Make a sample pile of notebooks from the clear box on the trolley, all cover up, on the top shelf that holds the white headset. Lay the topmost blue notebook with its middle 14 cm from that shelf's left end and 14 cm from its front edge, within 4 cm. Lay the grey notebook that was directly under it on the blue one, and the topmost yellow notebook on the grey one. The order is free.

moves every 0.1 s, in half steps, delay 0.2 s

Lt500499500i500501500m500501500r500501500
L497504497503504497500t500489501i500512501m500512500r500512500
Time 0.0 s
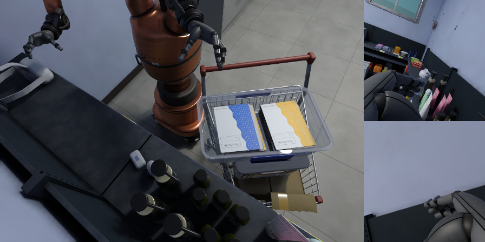C560 R363616399556515419429458443080t513490603i518589604m503590605r489590602e360569504 L501592346471529409406510533081t513510603i518411604m503411605r489410602e513541456

L490510491507510489500t500488501i500514501r500512500
L478520480513520479500t500486500i500513500m500512500r500511500
L468532472520530468500t500488500i500511500m500512500r500512500
L462542468524536459500t500489500i500505500m500512500r500512500
L461548472525542455500t500494500i500505500m500505500r500505500
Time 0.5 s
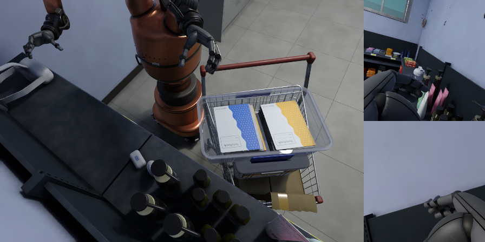C560 R363616399556515419429458443080t513490603i518589604m503590605r489590602e360569504 L497597342463542417414519548054t513494604i518429605m503426605r489426602e513542453

L466550478523544454500t500499500i500501500r500504500
L471552483523544454500t501488498i500508499m500503499r500502500
L477554486521544454500t500499500i500501500m500501500
L481556491521544454500t501486498i500508499m500506499
L488556497519546453500t499504500i500498500m500501500
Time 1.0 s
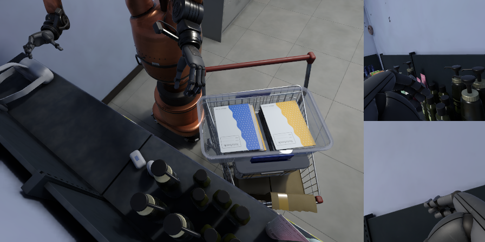C560 R363616399556515419429458443080t513490603i518589604m503590605r489590602e360569504 L487614337462578450458534584037t513483604i518435605m503434605r490434602e514545444

L496556501519546455500i500498500
L501556504517548455500t499508501
L506556508517548457500
L516558512517548457500
L521556513517550457500
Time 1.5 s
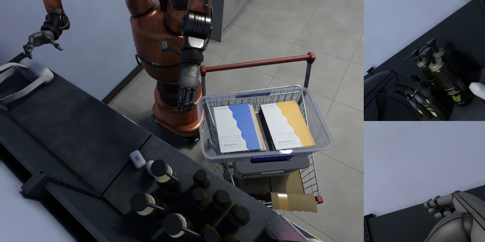C560 R363616399556515419429458443080t513490603i518589604m503590605r489590602e360569504 L487629339481595475508527596040t512487604i518435605m503435605r490434602e516549436

L527554517518552459500
L532552520518552461500
L538550521517552463500
L544550523517554463500
L552548525519556465500e526530479
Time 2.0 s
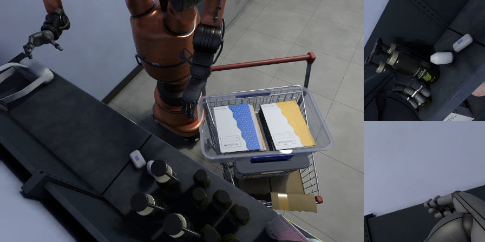C560 R363616399556515419429458443080t513490603i518589604m503590605r489590602e360569504 L496644344511599493558499581040t512487604i518434605m503435605r490434602e526558429

L557546526520556468500
L561544529522556470500
L567540530522556470500
L573536532523558473500
L576534535525558473500
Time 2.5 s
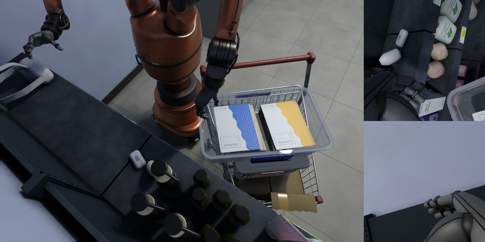C560 R363616399556515419429458443080t513490603i518589604m503590605r489590602e360569504 L513656352538593498586466538040t512487604i518434605m503435605r490434602e532566424

L578530535528556478500
L580526536529554480500
L567518530524544485500
L546512521517530490500
L524506512510516494500
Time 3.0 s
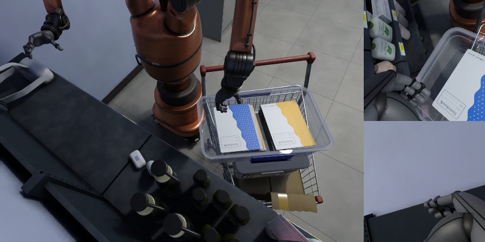C560 R363616399556515419429458443080t513490603i518589604m503590605r489590602e360569504 L533663361553585496583447483040t512487604i518434605m503435605r490434602e537574421

L509502504
hold
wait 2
R500502500 L500502502
R500512500e500514500 L500512502e502516500
R500526502e501528502 L500526500e502532500
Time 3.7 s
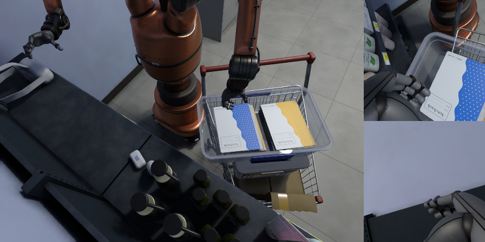C560 R363616399556515419429458443080t513490603i518589604m503590605r489590602e360569503 L537664362555583496580446475040t512487604i518434605m503435605r490434602e538575420

R501540502e500540500 L500540500e500542500
R502548500e497546497 L500548500e500546498
R500552500e497548495 L500552500e501548496
R498546500e499544498 L500546500e500544498
R500540500e500542500 L500540500e500540500
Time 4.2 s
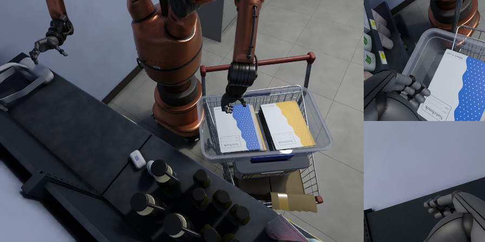C560 R363626399556515419429458443080t513490603i518589604m503590605r489590602e360579503 L537674362555583496580446475040t512487604i518434605m503435605r490434602e538586420

R502538500e500540502 L500538500e500540500
R502538500e500540500 L500538500e500540500
R500538500e500540500 L500538500e500540500
R500540500e500540500 L500540502e500540500
R500540502e500540500 L500540502e500540500
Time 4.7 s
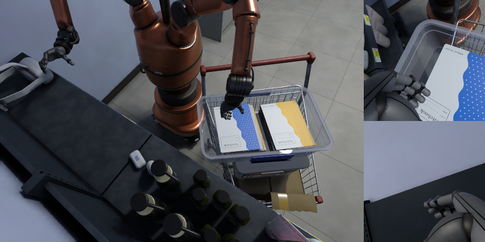C560 R363638399556515419429458443080t513490603i518589604m503590605r489590602e359591503 L537686362555583496580446475040t512487604i518434605m503435605r490434602e538597420

R500540502e500540500 L500538500e500540500
R500538500e500540500 L500538500e500540500
R500534500e502536500 L500534500e500538502
R500524500e505530505 L500524500e497532503
Le497516503
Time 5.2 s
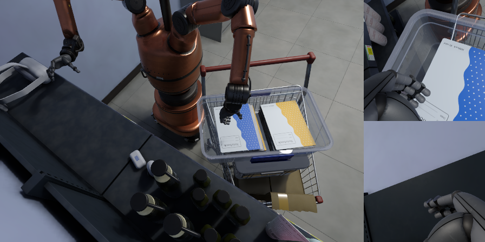C560 R363650399556515419429458443080t513490603i518589604m503590605r489590602e360601503 L537697362555583496580446475040t512487604i518434605m503435605r490434602e538608420

R500502502
hold
hold
hold
L517510506502508499500
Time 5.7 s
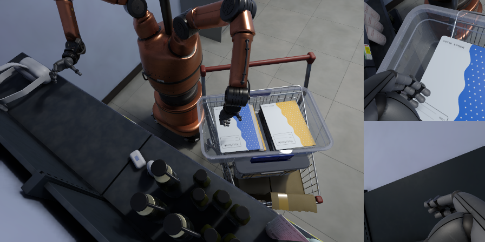C560 R363651399556515419429458443080t513490603i518589604m503590605r489590602e360603504 L537698362555583496580446475040t512487604i518434605m503435605r490434602e538610420

L538518511507516498500
L562530515511526497500
L578536517511532496500
L588540521512534495500
L586540521514534495500
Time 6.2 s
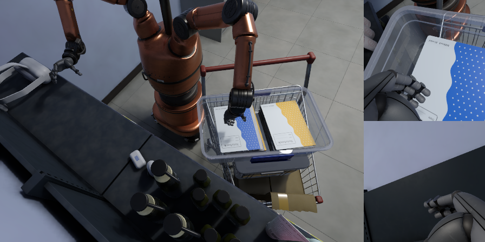C560 R363651399556515419429458443080t513490603i518589604m503590605r489590602e360603504 L546703364556583493575446461040t512487604i518434605m503435605r490434602e542614420

L576540518511530497500
L565538513507524496500
L543530508505514497500
L522522503
L508512500
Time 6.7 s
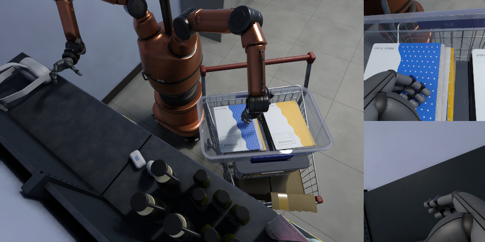C560 R363651399556515419429458443080t513490603i518589604m503590605r489590602e360603504 L567714369555582485559449438040t512487604i518434605m503435605r490434602e547623420

hold
hold
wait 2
L500500500498498500500
L500502500
hold
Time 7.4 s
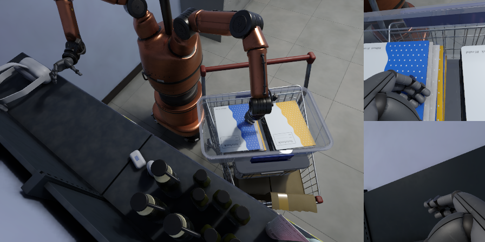C560 R363651399556515419429458443080t513490603i518589604m503590605r489590602e360603504 L568716369555582485559449437040t512487604i518434605m503435605r490434602e547624419

L500504502
L500504500
L500504500
L500504500
L500504500
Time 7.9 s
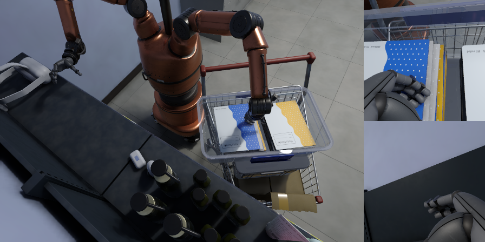C560 R363651399556515419429458443080t513490603i518589604m503590605r489590602e360603504 L568717369556582485559448438040t512487604i518434605m503435605r490434602e547625419

L500498500
hold
Lr500499500
hold
hold
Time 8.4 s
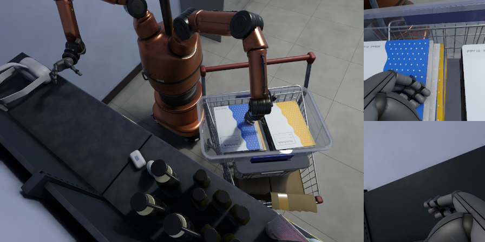C560 R363651399556515419429458443080t513490603i518589604m503590605r489590602e360603504 L568717369556582485559448438041t512488604i518434605m503435605r490434602e547625419

hold
L512498503
L524498504
L528500505
L524502504502502500500
L510504500
L494504499
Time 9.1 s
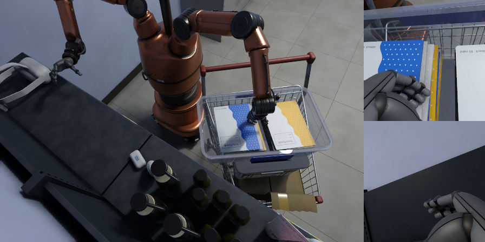C560 R363651399556515419429458443080t513490603i518589604m503590605r489590602e360603504 L573717369555582485559449438041t512488604i518434605m503435605r490434602e549626420

L482502500
L475500500
L476500498
L480496499
L485484501498496500500r499498500
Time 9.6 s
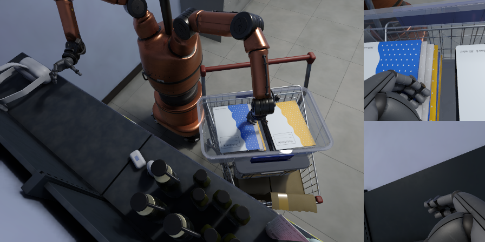C560 R363651399556515419429458443080t513490603i518589604m503590605r489590602e360603504 L570718369555582485559449437041t512488604i518434605m503435605r490435602e547625419

L480470499498492501500
L447466498495478505500
L409472495492464508500
L389476492491458510500
L384478493491456512500
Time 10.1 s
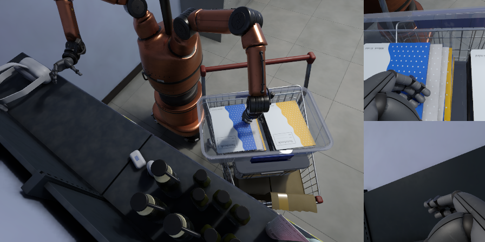C560 R363651399556515419429458443080t513490603i518589604m503590605r489590602e360603504 L560712369555583489567448446041t512488604i518434605m503435605r489433602e544619420

L384480495489454512500
L388480494489454512500
L401482495491460510500e481478502
L423486496494470507500e487486501
L457492498497484505500e492492500
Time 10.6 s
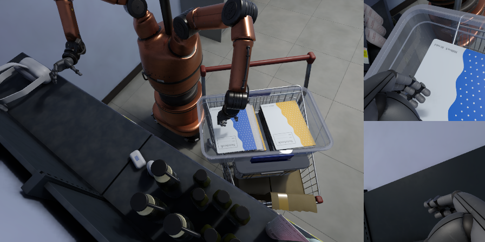C560 R363651399556515419429458443080t513490603i518589604m503590605r489590602e360603504 L529707367548587503587453484041t512488604i518434605m503435605r489433602e538610420

Le498496500
hold
L502500500500500500500
hold
L500504500
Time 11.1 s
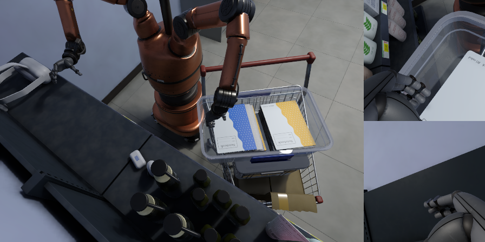C560 R363651399556515419429458443080t513490603i518589604m503590605r489590602e360603504 L521705367545589506589455494041t512488604i518434605m503435605r489433602e537609420

L495528497501496506500
L489556493502494511500
L489568495
L492562498
L496548501499500496500
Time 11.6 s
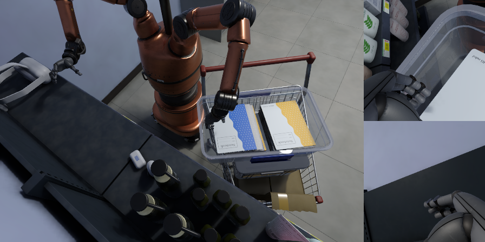C560 R363651399556515419429458443080t513490603i518589604m503590605r489590602e360603504 L519713366541591508591459496041t512488604i518434605m503435605r489433602e538616416

L498536500498500491500
L502524500499502485500
L506514501501502480500
L510506502499500469500
L512502503499500461500
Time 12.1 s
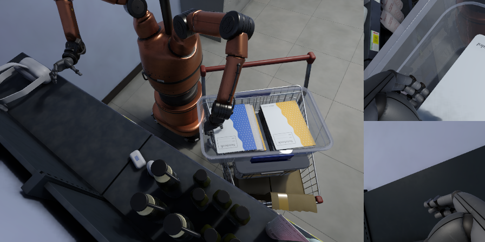C560 R363651399556515419429458443080t513490603i518589604m503590605r489590602e360603504 L519724366549587508587452495041t512488604i518434605m503435605r489433602e535620411

L510496500500500457500
L506496501500498457500t500495500i500505500m500504500r500505500
L500496502497496462500
L493496502495494468500t500495500m500504500r500505500e459500484
L489496502496496472500t500495500i500504500m500504500r500505500
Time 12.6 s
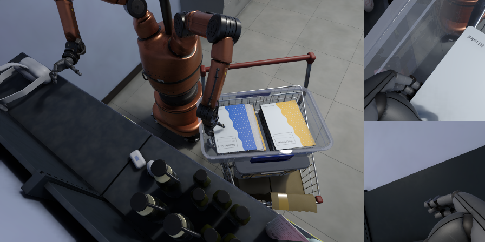C560 R363651399556515419429458443080t513490603i518589604m503590605r489590602e360603504 L523724367576564508565424496036t512485604i518437605m503437605r489436602e520617404

L490498500499500477500i500504500m500504500r500505500
L490500500500502484500t500496500i500499500m500504500r500505500
L487502501501502488500t500496500m500504500r500505500
L485502501t500496500m500499500r500505500
L485504501t500496500r501499500
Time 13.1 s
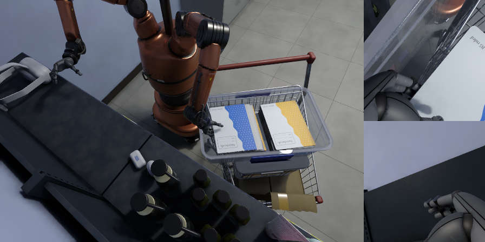C560 R363651399556515419429458443080t513490603i518589604m503590605r489590602e360603504 L522723367588546509546411499025t512478605i518439605m503443605r489444602e513619401

L484506500500502498500t500496500
R498500500 L482506500501502496500t500495500
L482502500t500495500
L482498500t500495500
L482496500t500496500
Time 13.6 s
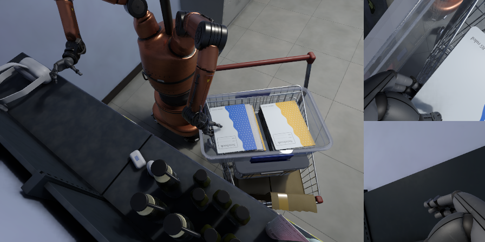C560 R363651399556515419429458443080t513490603i518589604m503590605r489590602e360603504 L522723367589544509545411499020t513472605i518439605m503441605r490443602e512619401

L482494500t500496500
L482492500t500496500
L482492500500502500500t500495500
L484482500498502500500t500496499i500502500m500501500
L485468501496502499500t502483492i500511498m500506498r500503499
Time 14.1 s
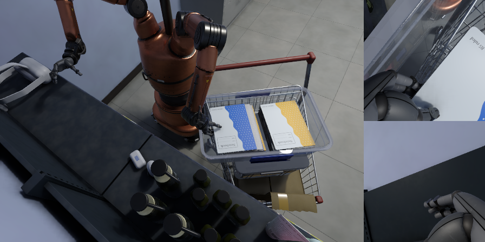C560 R363651399556516419429458443080t513490603i518589604m503590605r489590602e360603504 L522722367590543509543410499014t513466605i518439605m503441605r490442602e512619401

L488450499494502499500t504471482i499520494m500512496r500505499
L492436500495502497500t506467474i499523491m500514495r500506498
L496422501495502497500t505471478r500507498
L498412500497502497500
R500500502 L501402502499500496500i501522491
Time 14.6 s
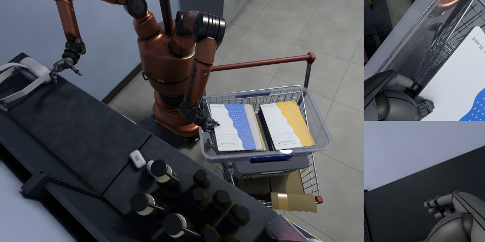C560 R363651399556515419429458443080t513490603i518589604m503590605r489590602e360603504 L521711367591540507540408502000t513456601i516444604m503444604r490444602e511609406

L501396502501500496500
L500398502501500496500i500523491r500503500
L500404500501500494500
L500422500t502469476i495521491
R500498500 L500448500i492519492r501506498
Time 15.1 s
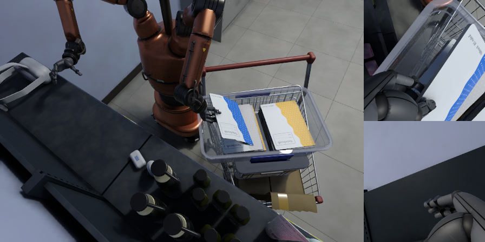C560 R363651399556515419429458443080t513490603i518589604m503590605r489590602e360603504 L522682367593537506537407502000t517458602i525446604m503446604r489446602e511595418

L500474500
hold
L500498500499500498500
Lt502468476i497522491r500502500
hold
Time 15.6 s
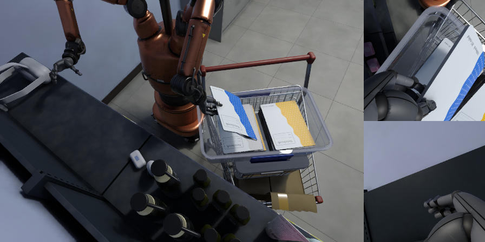C560 R363651399556515419429458443080t513490603i518589604m503590605r489590602e360603504 L522675367593536506536407502000t516458602i519445604m502447604r490449601e511593420

L500498502
L493494504500506498500t502471477m502508497r499500500
L486486509500516498500t500473478i504524490r500498500
L473474516500528498500
L464464522500540498500t497475481i503526489r501500500
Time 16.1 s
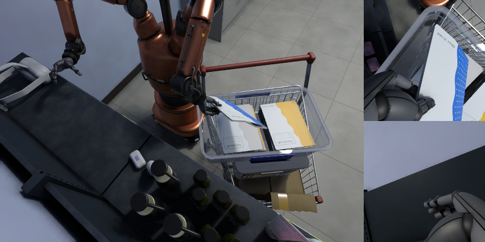C560 R363651399556515419429458443080t513490603i518589604m503590605r489590602e360603504 L520674367594535501535406500000t518454600i514442605m504448604r489450601e510592422

L457458527500550498500r500504499
L454456530500554498500
L452454530500554498500m500510496r500502500
L452454530500554498500t496474480r500499501
L449456525500554498500r500498501
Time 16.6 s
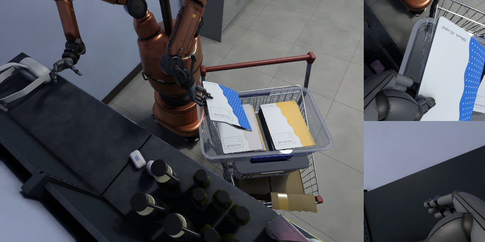C560 R363651399556515419429458443080t513490603i518589604m503590605r489590602e360603504 L510665372587535464532406486000t518455601i518442605m504446604r490451601e510582438

L440460520500554498500
L424468515500556498500
L409474509500556498500
L399478502501554496500t495474480i498525489
L393482499501554496500
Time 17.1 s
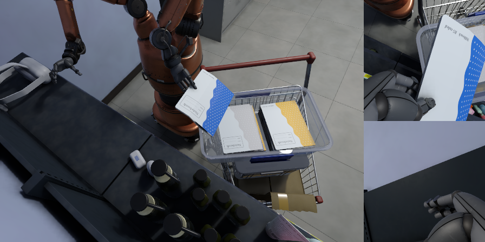C560 R363651399556515419429458443080t513490603i518589604m503590605r489590602e360603504 L489654376554534423518406471000t517455601i518443605m504446605r490449602e511577451

L392484497501554496500
L390484496500556498500t499470478i491518493r501508497
L390482496500556498500t503467476i491511496m500510496r501512495
L390482496501556496500
R500500500 L394484489499554496500t507467476i497513494r501510496
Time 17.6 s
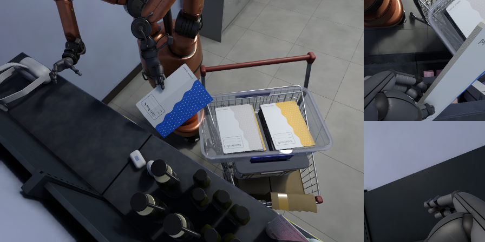C560 R363651399556515419429458443080t513490603i518589604m503590605r489590602e360603504 L461650375514534407501406465000t509460602i521450603m505445605r489443603e507577446

L396488477498550500500e481516452
L405496459500544502500t509466476i499513495r501510497
L412502440500538502500
L415508424497532503500t512466476i500511496r500511496
L419514411495526505500t513465475i500515493m499513494r500509497
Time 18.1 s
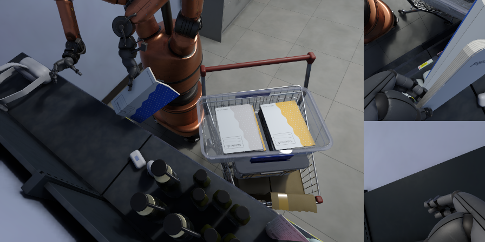C560 R363651400556515419429458443080t513490603i518589604m503590605r489590602e360603504 L431647368470538412480408467002t506461602i517450603m505443605r490439603e501583432

L428510415495524503500
L429508419495526505500i499519492r500504499
L429512419492524506500t509464475r499504500
L436524425492520506500t507462474i498522491m498517495r500503500
L457538447495514505500r500503500
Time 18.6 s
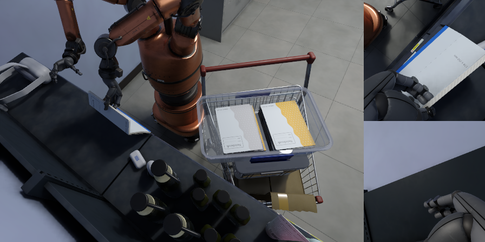C560 R363651400556515419429458443080t513490603i518589604m503590605r489590602e360603504 L412649350451538422474408472007t512463603i519446604m505441605r490441602e489597413

L477542468495510505500t506459472m499514496
L493542486t507455470i493518492m499512497r500502500
L505546497t510452469i493515495m499513497r500505499
L511558507497498505500
L517566514i498515494r500505499
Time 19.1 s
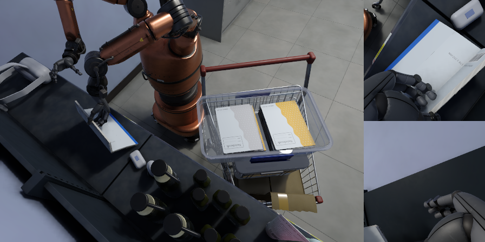C560 R363651400556515419429458443080t513490603i518589604m503590605r489590602e360603504 L403655341443537427471407476017t509477606i519450602m504445602r490444602e484603408

L522570518498496508500
L522558520498496508500t506466477i498517492m500510496e523498499
L523572522503494503500t508462473i500512495m500506498r500503499
L521580517t508458471i499508496
L520580511507496498500i498503498m500499500r500502500
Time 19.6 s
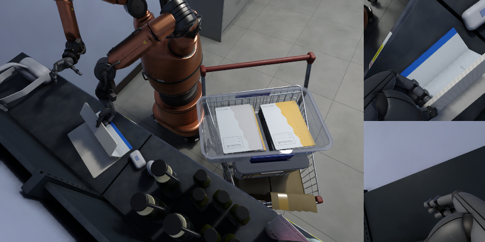C560 R363651400556515419429458443080t513490603i518589604m503590605r489590602e360603504 L405664345442532425477405477001t512471605i519459600m504456600r490450600e488603408

L499500494500500500500t507452469
Lt507454470i499503499r500502500
Lt507458472i499509496m500504498r500500501
Lt507463475i499514494m501509497r500504499
L506504501500498502500i500515493r500503499
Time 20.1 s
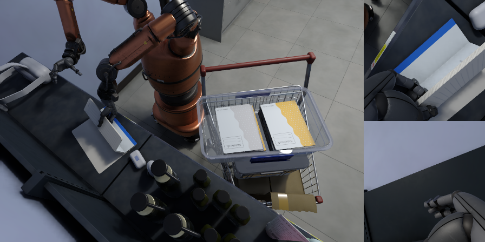C560 R363651399556515419429459443080t513490603i518589604m503590605r489590602e360603504 L404665345442533426477406477001t512464604i517452602m503449602r490449601e487603408

Lr500502499
hold
L506500501r500503499
L507494504
L511484507
